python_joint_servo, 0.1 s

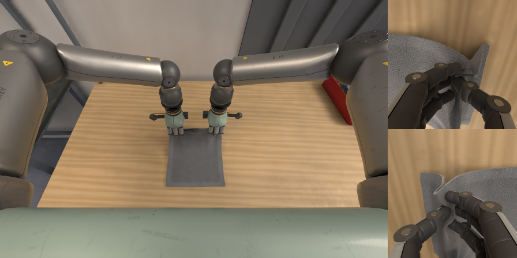R joints 94 21 -114 97 -67 1 -15, 508 -92 900, 0 0 -100, -100 -1 0, 3, tips 0 -11 145, 23 0 145, 0 10 147, -23 -1 146. L joints 93 19 -113 97 -67 1 -12, 503 76 899, 0 0 -100, 100 1 0, 2, tips 0 11 145, 23 3 145, 0 -9 148, -23 -2 145. Torso joints 796. Base. Head 0 57. Camera 126 0 1508, 54 0 -84, 0 -100 0
right.servo_j([1.635, 0.368, -1.983, 1.692, -1.178, 0.011, -0.269])
right.gripper.move(0.003)
right.move_thumb(0.000, -0.011, 0.145)
right.move_index(0.023, 0.000, 0.145)
right.move_middle(0.000, 0.010, 0.147)
right.move_ring(-0.023, -0.001, 0.146)
left.servo_j([1.632, 0.332, -1.980, 1.686, -1.175, 0.014, -0.213])
left.gripper.move(0.002)
left.move_thumb(0.000, 0.011, 0.145)
left.move_index(0.023, 0.003, 0.145)
left.move_middle(0.000, -0.009, 0.148)
left.move_ring(-0.023, -0.002, 0.145)
torso.move(0.796)
base.move(0.000, 0.000, 0.000)
head.move(0.000, 1.000)

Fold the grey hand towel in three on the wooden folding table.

right.servo_j([1.645, 0.372, -1.976, 1.704, -1.188, 0.016, -0.261])
right.gripper.move(0.000)
right.move_thumb(0.000, 0.000, 0.140)
right.move_index(0.023, -0.001, 0.144)
right.move_middle(0.000, 0.003, 0.145)
right.move_ring(-0.023, -0.006, 0.144)
left.servo_j([1.642, 0.336, -1.973, 1.702, -1.186, 0.017, -0.202])
left.gripper.move(0.000)
left.move_thumb(0.000, 0.000, 0.140)
left.move_middle(0.000, -0.001, 0.144)
left.move_ring(-0.023, 0.001, 0.144)
